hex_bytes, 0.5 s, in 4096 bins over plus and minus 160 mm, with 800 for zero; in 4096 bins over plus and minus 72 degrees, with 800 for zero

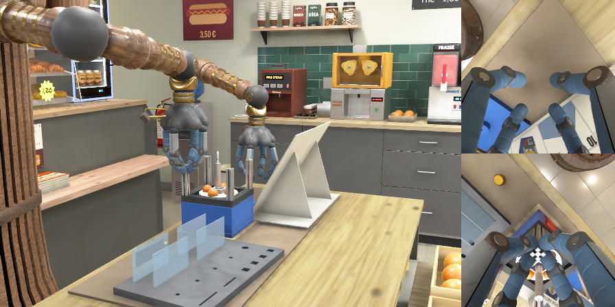R -130 292 1393, 0 100 0, 41 0 91, 11, tips 0 -16 179, 16 -1 178, 0 15 178, -15 -1 177. L 91 406 1796, 0 100 0, 41 1 91, 54, tips 0 36 179, 37 0 179, 0 -37 179, -36 0 179. Base. Camera 493, 0 18 98, 100 1 0

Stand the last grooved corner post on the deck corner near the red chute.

8267FE7D8800800800FFF8007F18048177F68128008198077E9803811800800800800800800B98800800800800800800800800800800800800800800800
